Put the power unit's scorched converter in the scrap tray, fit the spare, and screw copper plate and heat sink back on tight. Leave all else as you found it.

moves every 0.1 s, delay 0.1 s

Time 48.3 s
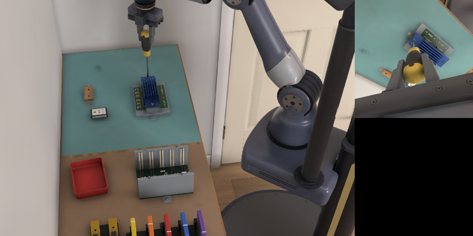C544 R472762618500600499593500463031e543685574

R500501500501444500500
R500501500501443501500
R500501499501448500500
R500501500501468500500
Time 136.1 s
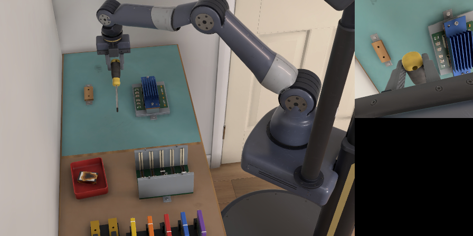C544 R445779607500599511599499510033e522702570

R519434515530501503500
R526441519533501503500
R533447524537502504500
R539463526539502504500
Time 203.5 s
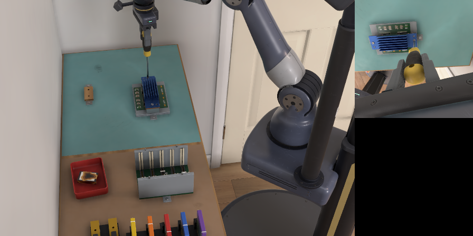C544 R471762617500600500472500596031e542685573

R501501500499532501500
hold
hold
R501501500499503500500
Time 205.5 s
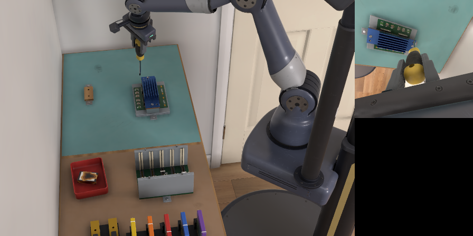C544 R465758599495595530426476562031e547678559

R486514444513469490500
R486516443512471489500
R486518442512472488500
R487519445512474489500
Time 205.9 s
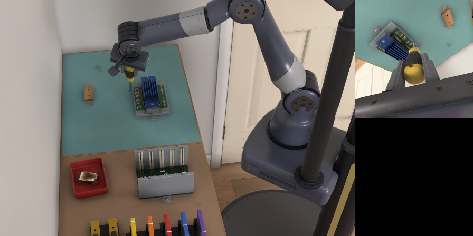C544 R458765575492589545403483517031e543679547

R487525449511477489500
R490530457509481490500
R496531469504489493500
R501529478498496497500
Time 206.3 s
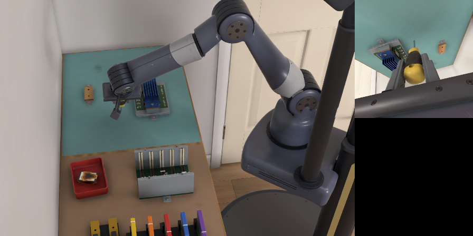C544 R452777554490583555401499483031e534686535

R505529478494500499500
R507535474491500499500
R506537474489500498500
R506536477489500498500
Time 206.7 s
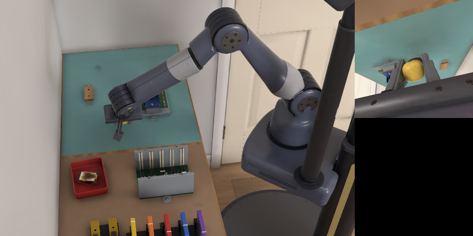C544 R454790543490587549402500481032e529691530

R505537482490500498500
R504534487491501498500
R503531490492501499500
R503526493493500499516
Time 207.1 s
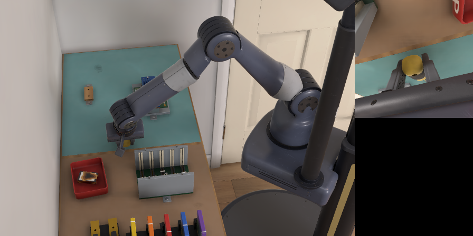C544 R455805536493592538402500482032e524696528

R502515497495500499500
R501505499
hold
hold
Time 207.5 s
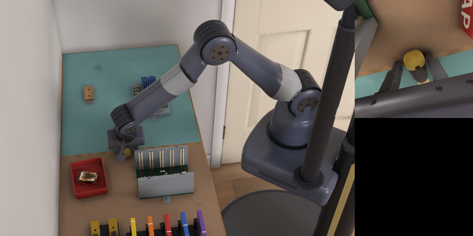C544 R455811534494594534402500482048e522699528

R501498501
hold
hold
hold
R502484496
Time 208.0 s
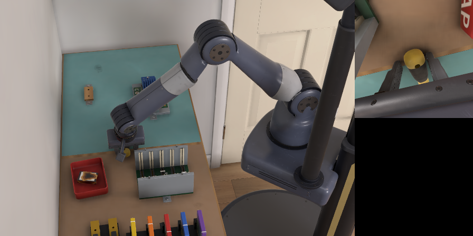C544 R455811534494594534402500482048e522699528

R503469492500500500512
R504459490
R505455490498497500500
R511449493493489503500
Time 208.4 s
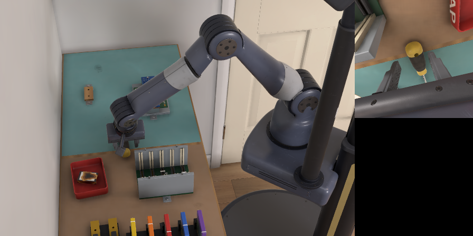C544 R456800531493594534402500482058e527694528

R521446498488481506500
R531446501485475509500
R537454501485474510500
R541465502488478510500
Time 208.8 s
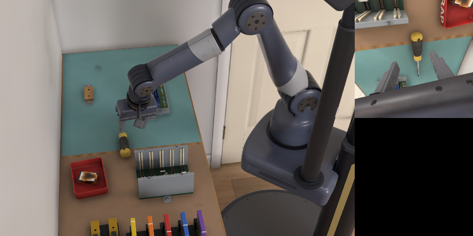C544 R464778529479597515410487459060e548677535

R539477503492484509500
R523490502496492505500
R508497501499497501500
hold
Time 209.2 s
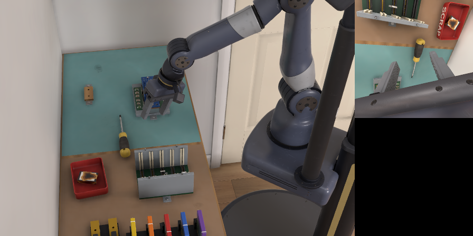C544 R478767530465594496425470441060e571668541

hold
hold
hold
hold
R499499501
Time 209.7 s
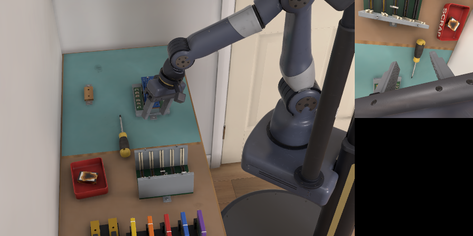C544 R478767530466594496425470440060e571668541

hold
hold
hold
hold
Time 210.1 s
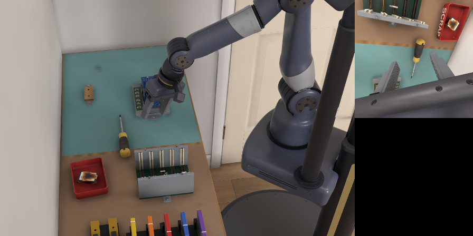C544 R478767530466594496425470440060e571668541

hold
hold
hold
hold
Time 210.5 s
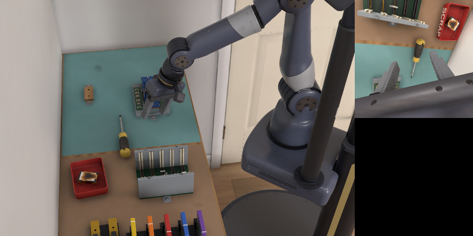C544 R478767530466594496425470440060e571668541

hold
hold
hold
hold
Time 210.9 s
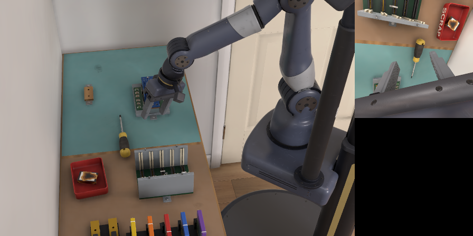C544 R478767530466594496425470440060e571668541

done
